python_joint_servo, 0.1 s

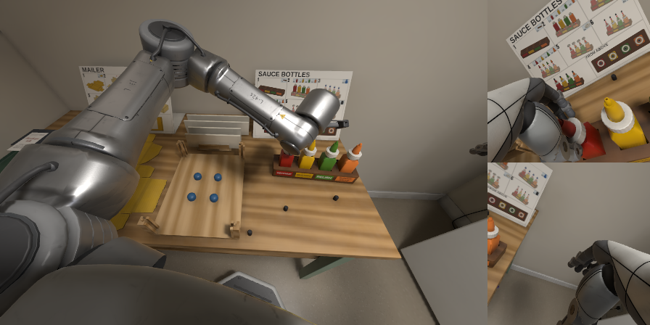R joints 54 105 -44 108 -87 59 -155, 538 -440 247, 0 0 -100, 100 0 0, 104, tips 9 -10 133, 25 112 135, 6 113 135, -11 113 131. L joints 97 37 -92 121 63 -93 131, 591 11 132, 0 0 -100, -91 -43 0, 42, tips 14 -21 134, 25 -79 136, 7 -79 136, -11 -44 71. Torso joints 696. Base. Camera 129 23 533, 62 22 -75, 33 -94 0
right.servo_j([0.936, 1.835, -0.777, 1.878, -1.517, 1.026, -2.710])
right.gripper.move(0.104)
right.move_thumb(0.009, -0.010, 0.133)
right.move_index(0.025, 0.112, 0.135)
right.move_middle(0.006, 0.113, 0.135)
right.move_ring(-0.011, 0.113, 0.131)
left.servo_j([1.699, 0.647, -1.613, 2.113, 1.105, -1.631, 2.291])
left.gripper.move(0.042)
left.move_thumb(0.014, -0.021, 0.134)
left.move_index(0.025, -0.079, 0.136)
left.move_middle(0.007, -0.079, 0.136)
left.move_ring(-0.011, -0.044, 0.071)
torso.move(0.696)
base.move(0.000, 0.000, 0.000)

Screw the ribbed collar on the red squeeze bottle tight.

right.move_middle(0.007, 0.113, 0.135)
left.servo_j([1.697, 0.654, -1.615, 2.118, 1.094, -1.620, 2.273])
left.gripper.move(0.034)
left.move_thumb(0.014, -0.022, 0.134)
left.move_index(0.025, -0.075, 0.135)
left.move_middle(0.007, -0.073, 0.136)
left.move_ring(-0.011, -0.043, 0.071)
